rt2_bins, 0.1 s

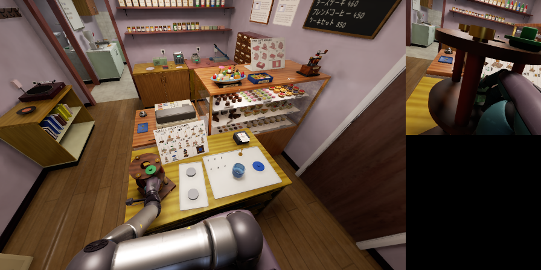R 492 332 193, 54 33 -78, 83 -34 43, 72, tips 15 -12 123, 15 106 123, 6 43 74, -10 40 66, -22 39 60. Base. Camera 19 132 978, 68 -22 -70, -30 -95 0

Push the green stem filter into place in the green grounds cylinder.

0 128 128 128 128 128 128 65 128 128 128 128 128 128 128 128 128 128 128 128 128 128 128 128 128 128
